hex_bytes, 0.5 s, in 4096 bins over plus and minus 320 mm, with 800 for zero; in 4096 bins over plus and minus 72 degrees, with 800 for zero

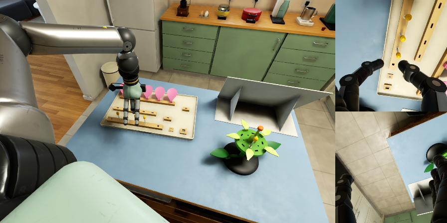R 539 234 54, 0 100 0, -83 0 55, 126, tips 0 -75 145, 23 74 147, 0 74 147, -23 74 147. L -142 547 519, 0 100 -1, 8 1 100, 23, tips 0 21 145, 23 -102 129, 0 -20 147, -23 -102 130. Base. Head 34 48. Camera 716, 0 74 67, 100 0 0

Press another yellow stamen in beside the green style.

7FF803800800800800000800800800800800800800800800800800800A978EE9258087FD5DED14800800800800800800800800800800800800800800800800800
